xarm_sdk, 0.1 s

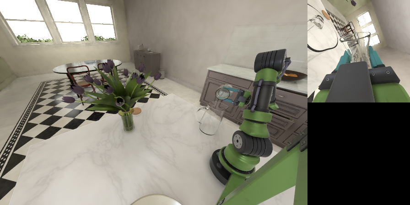R 216 -271 1168, 97 24 2, 4 -26 96, 57. Camera 49 443 1481, 64 -53 -55, -64 -77 0
arm.set_servo_cartesian([215.7, -271.3, 1168.0, 88.8, -15.5, 104.1])
arm.set_gripper_position(513)

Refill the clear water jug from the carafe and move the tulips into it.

arm.set_servo_cartesian([214.1, -266.7, 1175.3, 89.2, -9.1, 104.1])
arm.set_gripper_position(432)
